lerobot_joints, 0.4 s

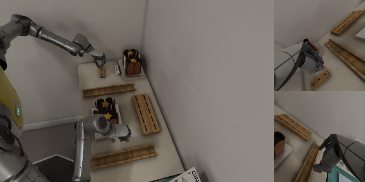R joints 18 37 -45 132 4 -100 69, 509 -198 189, 0 0 -100, 98 -21 0, 38, tips 12 13 134, 16 88 135, 7 47 80, -11 43 71. L joints 25 72 -50 107 47 -37 31, 603 406 145, 1 -1 -100, -94 34 -1, 0, tips 17 -42 135, 26 -57 136, 7 -56 135, -11 -45 65. Torso joints 929. Base. Camera 314 -623 1105, 34 56 -75, 90 -44 8
{"right_j1.pos": 17.9, "right_j2.pos": 36.9, "right_j3.pos": -44.9, "right_j4.pos": 132.1, "right_j5.pos": 4.5, "right_j6.pos": -100.1, "right_j7.pos": 69.0, "right_grip.pos": 37, "right_thumb_x.pos": 12.5, "right_thumb_y.pos": 13.4, "right_thumb_z.pos": 134.2, "right_index_x.pos": 16.2, "right_index_y.pos": 88.3, "right_index_z.pos": 135.1, "right_middle_x.pos": 7.0, "right_middle_y.pos": 47.0, "right_middle_z.pos": 80.3, "right_ring_x.pos": -11.0, "right_ring_y.pos": 43.5, "right_ring_z.pos": 71.0, "left_j1.pos": 24.5, "left_j2.pos": 71.8, "left_j3.pos": -49.5, "left_j4.pos": 107.2, "left_j5.pos": 47.3, "left_j6.pos": -36.9, "left_j7.pos": 31.1, "left_grip.pos": 0, "left_thumb_x.pos": 17.2, "left_thumb_y.pos": -42.4, "left_thumb_z.pos": 134.7, "left_index_x.pos": 25.8, "left_index_y.pos": -57.4, "left_index_z.pos": 135.5, "left_middle_x.pos": 6.9, "left_middle_y.pos": -56.4, "left_middle_z.pos": 134.9, "left_ring_x.pos": -10.6, "left_ring_y.pos": -44.6, "left_ring_z.pos": 64.6, "t1.pos": 928.6, "forward.pos": 0.0, "left.pos": 0.0, "turn_left.pos": 0.0}

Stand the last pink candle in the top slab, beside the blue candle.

{"right_j1.pos": 17.9, "right_j2.pos": 36.9, "right_j3.pos": -44.9, "right_j4.pos": 132.1, "right_j5.pos": 4.5, "right_j6.pos": -100.1, "right_j7.pos": 69.0, "right_grip.pos": 37, "right_thumb_x.pos": 12.7, "right_thumb_y.pos": 13.3, "right_thumb_z.pos": 134.2, "right_index_x.pos": 16.3, "right_index_y.pos": 88.8, "right_index_z.pos": 135.1, "right_middle_x.pos": 6.2, "right_middle_y.pos": 47.0, "right_middle_z.pos": 79.8, "right_ring_x.pos": -11.0, "right_ring_y.pos": 43.7, "right_ring_z.pos": 71.1, "left_j1.pos": 30.3, "left_j2.pos": 72.9, "left_j3.pos": -54.1, "left_j4.pos": 116.6, "left_j5.pos": 55.3, "left_j6.pos": -37.8, "left_j7.pos": 19.1, "left_grip.pos": 0, "left_thumb_x.pos": 17.1, "left_thumb_y.pos": -48.0, "left_thumb_z.pos": 133.2, "left_index_x.pos": 24.8, "left_index_y.pos": -53.8, "left_index_z.pos": 134.3, "left_middle_x.pos": 6.8, "left_middle_y.pos": -54.2, "left_middle_z.pos": 133.9, "left_ring_x.pos": -10.6, "left_ring_y.pos": -44.6, "left_ring_z.pos": 64.5, "t1.pos": 928.6, "forward.pos": -0.1, "left.pos": -0.1, "turn_left.pos": 0.0}
